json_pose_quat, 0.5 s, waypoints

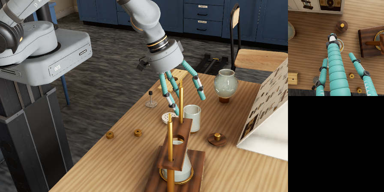R 541 118 113, 39 11 -91, 69 -69 21, 90. Camera 835 -647 638, -43 74 -52, 88 48 -6
{"arm": {"position": [0.541, 0.118, 0.113], "rotation": [0.027, 0.896, 0.394, 0.204], "gripper": 0.090}}

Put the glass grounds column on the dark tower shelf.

{"arm": {"position": [0.559, 0.121, 0.076]}}
